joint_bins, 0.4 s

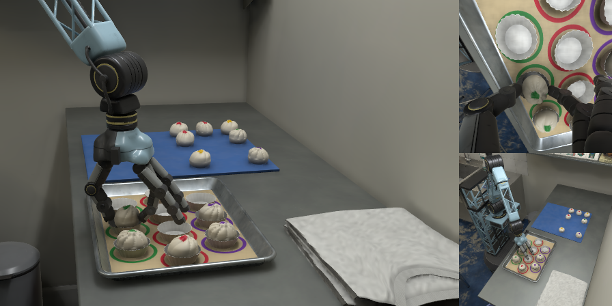R joints 19 15 -17 126 8 39 -20, 481 -275 44, 3 -1 -100, 94 -35 3, 46, tips 0 -37 176, 30 111 168, 0 32 178, -30 111 167. Torso joints 383. Base. Camera 367 -1397 523, 26 92 -30, 96 -27 3

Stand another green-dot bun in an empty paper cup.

128 129 128 128 128 127 128 72 128 127 128 128 128 128 128 130 129 128 128 128 128 128 128 128
